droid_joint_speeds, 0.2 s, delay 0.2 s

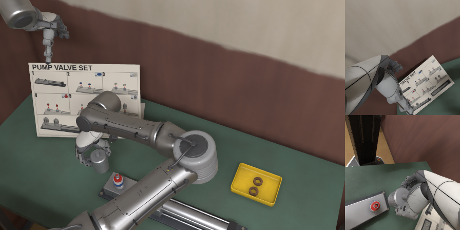R joints 81 67 -77 124 109 -64 -44, 517 -174 171, 10 -22 -97, -37 89 -24, 47, tips 14 21 134, 26 84 135, 6 84 135, -11 46 61. L joints 113 33 -68 62 -102 89 -127, 695 -45 480, 0 0 -100, -100 0 0, 104, tips 9 10 133, 25 -112 135, 6 -113 135, -11 -113 131. Torso joints 728. Camera -149 -529 1227, 64 10 -76, 15 -99 -1

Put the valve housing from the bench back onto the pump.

[-0.11, 0.24, 0.04, 0.08, 0.06, -0.05, -0.21, 0.69, 0.000, 0.000, 0.000, 0.000, 0.000, 0.000, 0.000, 0.000, 0.000, 0.000, 0.000, 0.000, 0.00, 0.00, 0.00, -0.01, 0.00, 0.00, -0.01, 0.00, 0.000, 0.000, 0.000, 0.000, 0.000, 0.000, 0.000, 0.000, 0.000, 0.000, 0.000, 0.000, 0.000]
